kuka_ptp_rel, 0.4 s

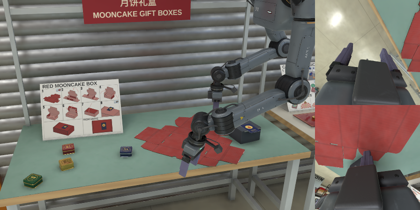R joints -35 2 -12 110 19 -75 4, 208 -202 118, 0 0 -100, -19 -98 0, 0. L joints -2 2 10 78 -29 -65 -19, 428 259 86, 18 -14 -97, -61 -79 0, 84. Torso joints 680. Base. Camera 617 1295 775, -6 -93 -37, -100 7 -1

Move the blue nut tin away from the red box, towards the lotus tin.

R: PTP_REL {A1 0.04, A2 -0.02, A3 0.07, A4 -0.01, A5 -0.04, A6 -0.03, A7 -0.03}
SET_base({forward 33.7, left 63.5, turn_left -12.27})
